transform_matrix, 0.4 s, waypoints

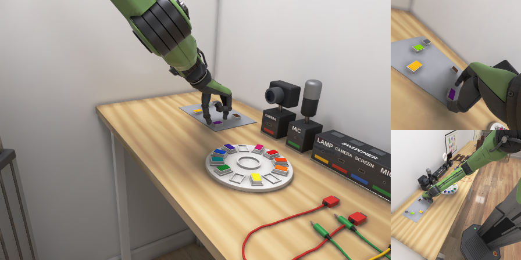R 345 -535 881, -5 -11 -99, 56 -82 6, 29, tips 15 16 124, 15 77 126, 6 43 74, -10 40 66. Base. Camera -573 -473 1245, 91 1 -41, 2 -100 3
matrix: 0.826 0.562 -0.054 0.345 0.554 -0.825 -0.113 -0.535 -0.109 0.063 -0.992 0.881; gripper: 0.029; thumb: 0.015 0.016 0.124; index: 0.015 0.077 0.126; middle: 0.006 0.043 0.074; ring: -0.010 0.040 0.066
base: 0.000 0.000 0.000

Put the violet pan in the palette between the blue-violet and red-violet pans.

matrix: 0.826 0.561 -0.055 0.345 0.554 -0.826 -0.104 -0.536 -0.104 0.055 -0.993 0.870; gripper: 0.017; thumb: 0.015 0.024 0.124; index: 0.015 0.068 0.126; middle: 0.006 0.043 0.075
